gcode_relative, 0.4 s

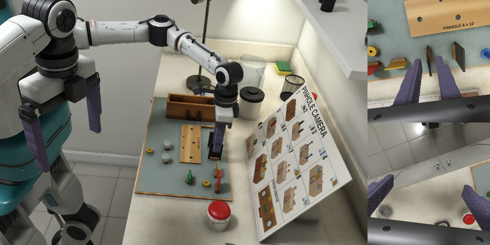R 312 -195 332, 0 0 -100, 29 96 0, 128. L 578 201 74, 0 0 -100, -19 98 0, 26. Base. Camera 612 -649 789, -14 78 -60, 97 23 8

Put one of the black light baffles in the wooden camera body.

T2 G91 G1 X-0.2 Y-0.1 Z-0.5 A0.0 B0.0 C0.0 S0.0
